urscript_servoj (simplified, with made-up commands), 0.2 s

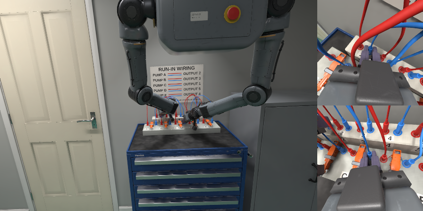R joints 8 7 -46 69 13 -18 19, 529 -4 62, 77 30 -57, 36 -93 -1, 13. L joints 18 6 -49 61 45 -37 34, 603 167 99, 77 30 -57, 37 -93 1, 13. Torso joints 781. Base. Camera -602 157 463, 97 2 -23, 1 -100 -5
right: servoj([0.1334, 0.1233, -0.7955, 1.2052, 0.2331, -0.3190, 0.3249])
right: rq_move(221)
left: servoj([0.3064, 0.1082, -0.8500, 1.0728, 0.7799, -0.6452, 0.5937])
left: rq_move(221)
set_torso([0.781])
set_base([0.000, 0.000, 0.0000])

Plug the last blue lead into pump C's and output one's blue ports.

right: servoj([0.1344, 0.1185, -0.7932, 1.1787, 0.2178, -0.3234, 0.3306])
right: rq_move(255)
left: servoj([0.3040, 0.0981, -0.8294, 1.0443, 0.7360, -0.6541, 0.6129])
left: rq_move(254)
set_torso([0.779])
set_base([0.000, 0.000, 0.0001])
